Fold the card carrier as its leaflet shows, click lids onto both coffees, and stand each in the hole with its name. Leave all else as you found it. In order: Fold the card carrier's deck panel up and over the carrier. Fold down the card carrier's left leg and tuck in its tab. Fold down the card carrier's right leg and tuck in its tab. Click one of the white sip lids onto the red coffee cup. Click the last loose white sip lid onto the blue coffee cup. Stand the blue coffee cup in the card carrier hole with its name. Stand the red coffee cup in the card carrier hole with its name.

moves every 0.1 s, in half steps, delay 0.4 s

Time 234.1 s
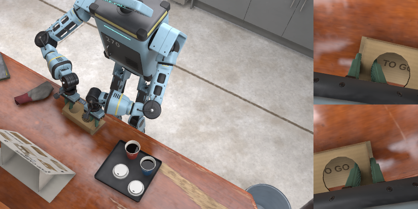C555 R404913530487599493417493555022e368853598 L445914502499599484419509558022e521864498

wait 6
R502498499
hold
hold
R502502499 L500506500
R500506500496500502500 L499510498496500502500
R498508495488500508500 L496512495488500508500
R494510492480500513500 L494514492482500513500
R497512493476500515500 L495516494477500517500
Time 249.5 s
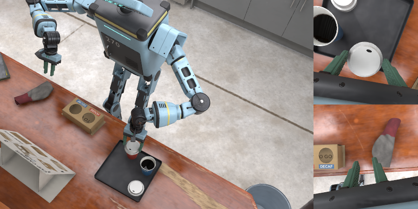C555 R377875556485593466408500539030e351824644 L499898461491597477408501538080e578840494

L504478474500480500500
L506498464497468499500
L507506462497464499500
L506504460497464499500
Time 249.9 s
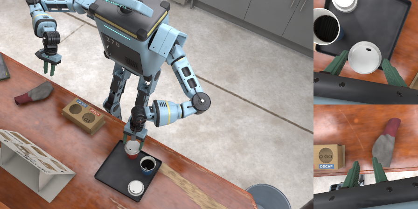C555 R377875556485593466408500539030e351824644 L500894461491597477407501538079e578839493

L507504462497466499500
L507504462496466500500
L509506461496464500500
L509504461497464499500
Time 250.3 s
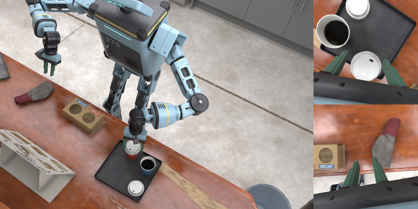C555 R377875556485593466408500539030e351824644 L501893453498597475401502515079e575839492

L507504462497464499500
L507504462497464497500
L510506463497464497500
L508506464497466499500
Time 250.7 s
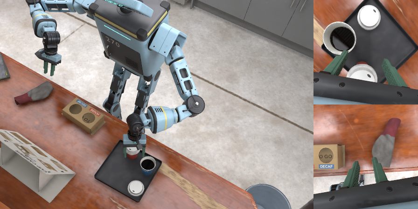C555 R377875556485593466408500539030e351824644 L503894445505596472401502489079e571841490

L507504462497466499500
L507504462496464500500
L508504464496464500500
L508504464497466497500
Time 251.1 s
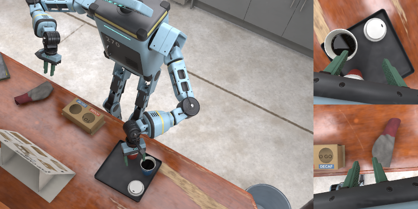C555 R377875556485593466408500539030e351824644 L504895436514595473407503463079e564843489

L506506464497466497500
L506506464497464499500
L508506464497464499500
L508506464496464500500
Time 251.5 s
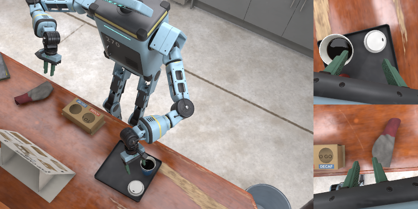C555 R377875556485593466408500539030e351824644 L506895428522594475421502439079e557844487

L506512464495466498500
L504518470497472497500
L504526479497478499500
L502534486498484501500
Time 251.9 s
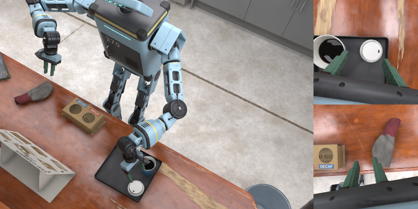C555 R377875556485593466408500539030e351824644 L508897420529594480440502420079e548844485

L503542492
L500550496499498498500
L500556500
L498548501
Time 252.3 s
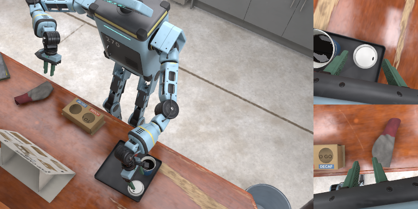C555 R377875556485593466408500539030e351824644 L509901414533593484457500410079e538843483

L500526500
hold
hold
hold
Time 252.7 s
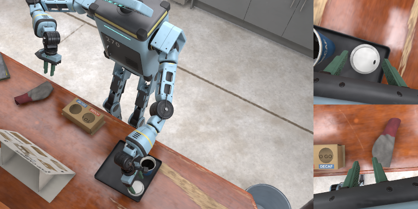C555 R377875556485593466408500539030e351824644 L509912413534593485459500409079e531845485

L500502500
L499506498
L497510499
L497510499
L497512499
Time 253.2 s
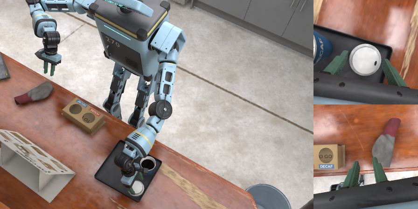C555 R377875556485593466408500539030e351824644 L509914413534593485459500409079e530846485

L499512498
L500512500
L500510500
L500512500
